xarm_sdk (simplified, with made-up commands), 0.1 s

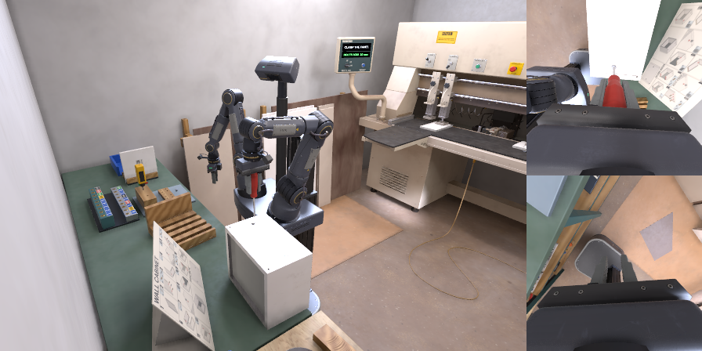R 154 -419 83, 0 0 -100, -70 -71 0, 24. L 341 327 407, -1 0 -100, 100 -4 -1, 27. Base. Camera 874 1193 946, -50 -75 -43, -83 56 -1
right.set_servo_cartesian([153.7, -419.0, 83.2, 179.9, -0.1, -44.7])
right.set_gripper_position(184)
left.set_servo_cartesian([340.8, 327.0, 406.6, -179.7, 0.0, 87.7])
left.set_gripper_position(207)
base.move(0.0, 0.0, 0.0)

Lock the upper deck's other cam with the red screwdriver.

right.set_servo_cartesian([153.8, -418.9, 83.2, 180.0, -0.2, -44.7])
left.set_servo_cartesian([340.3, 323.3, 400.0, -180.1, -0.2, 87.7])
left.set_gripper_position(0)
base.move(-0.1, 0.0, 0.0)
